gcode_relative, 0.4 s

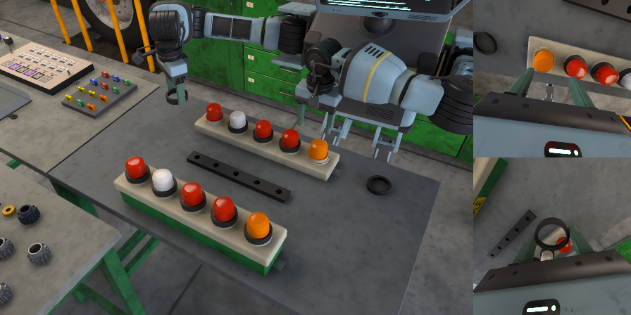R 439 -459 190, 1 -1 -100, -55 -84 0, 63. L 350 -72 143, 1 0 -100, -7 -100 0, 70. Base. Camera 1153 146 816, -62 -36 -70, -47 88 -4

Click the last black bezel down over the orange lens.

T1 G91 G1 X-80.7 Y36.2 Z-22.1 A-0.2 B0.1 C11.4 S57.8
T2 G91 G1 X6.0 Y89.2 Z-5.7 A-0.1 B0.3 C0.0 S80.8
